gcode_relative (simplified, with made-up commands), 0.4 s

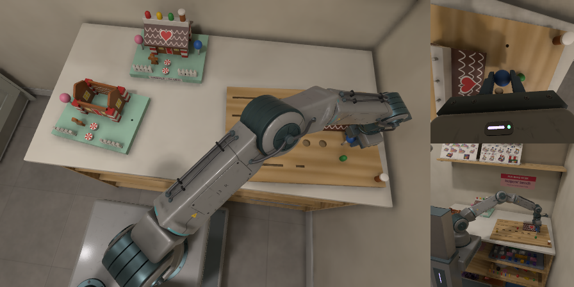R 482 -575 78, 6 -17 -98, -94 -34 0, 34. Base. Camera 144 -149 797, 34 5 -94, 13 -99 0

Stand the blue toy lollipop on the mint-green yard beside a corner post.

G91 G1 X-0.5 Y21.3 Z32.9 A0.0 B0.0 C-0.8 S24.3
